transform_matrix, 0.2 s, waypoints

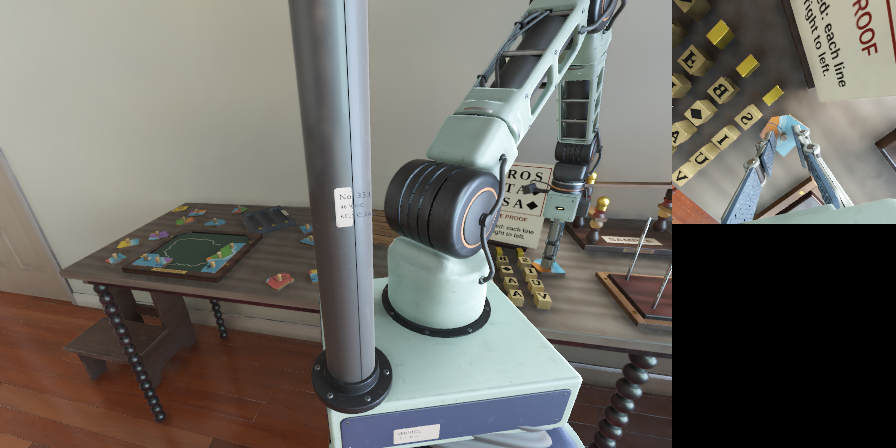R 326 -425 33, 0 0 -100, 70 -71 0, 30. Base. Camera -330 155 488, 91 -5 -42, -9 -99 -7
matrix: 0.713 0.701 0.000 0.326 0.701 -0.713 0.001 -0.425 0.001 0.000 -1.000 0.033; gripper: 0.030
base: 0.000 0.000 0.000

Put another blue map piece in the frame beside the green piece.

matrix: 0.707 0.707 0.002 0.326 0.707 -0.707 -0.002 -0.425 0.000 0.002 -1.000 0.031
